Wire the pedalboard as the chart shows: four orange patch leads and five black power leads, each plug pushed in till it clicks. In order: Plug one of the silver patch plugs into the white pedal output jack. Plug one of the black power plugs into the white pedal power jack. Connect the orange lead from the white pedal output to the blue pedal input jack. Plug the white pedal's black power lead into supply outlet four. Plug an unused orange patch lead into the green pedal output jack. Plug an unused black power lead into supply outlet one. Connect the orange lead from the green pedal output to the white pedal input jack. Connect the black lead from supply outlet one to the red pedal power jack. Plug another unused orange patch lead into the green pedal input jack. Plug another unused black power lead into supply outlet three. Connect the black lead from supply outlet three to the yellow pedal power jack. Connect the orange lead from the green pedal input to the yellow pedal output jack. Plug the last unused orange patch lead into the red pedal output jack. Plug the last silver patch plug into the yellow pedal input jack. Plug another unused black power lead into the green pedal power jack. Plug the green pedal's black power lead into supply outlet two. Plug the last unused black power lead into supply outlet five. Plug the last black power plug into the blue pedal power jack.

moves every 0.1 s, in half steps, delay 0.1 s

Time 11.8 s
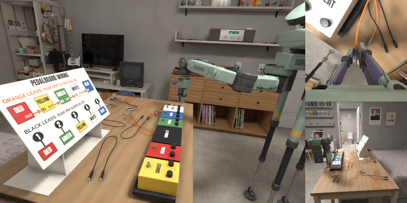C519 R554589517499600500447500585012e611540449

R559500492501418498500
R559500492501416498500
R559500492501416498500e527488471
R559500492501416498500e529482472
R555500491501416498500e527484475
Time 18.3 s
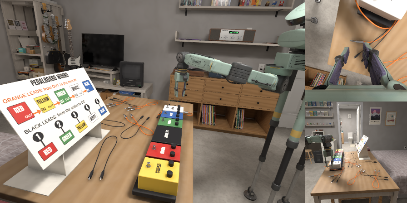C519 R549582529501600502400501492036e608532458

R478506571501574503500e468514567
R483516560502564501500e476514555
R488530541502546501500
R493544525501528503500
R495552511499512502500
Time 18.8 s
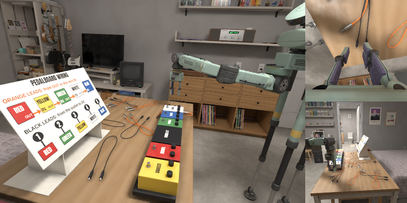C519 R544586545502600502412500547036e600535474

R498550504500504500500
R500538500
R500524500
hold
hold
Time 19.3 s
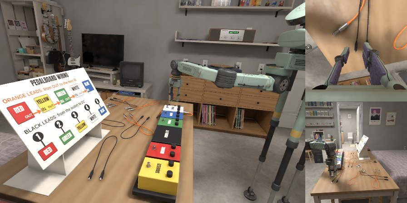C519 R544597546502600502414500550036e599542474

hold
R500514500499504502488
R500530500498510504500e497506501
R502546501496510503500e497516501
R501552503499508502500e497522501
R501548503e500522500
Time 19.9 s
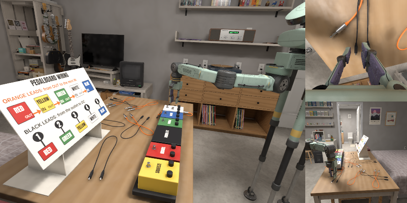C519 R544602546500600500416500554025e599544474

R500532500
R501516498
hold
hold
R500500500500500500476
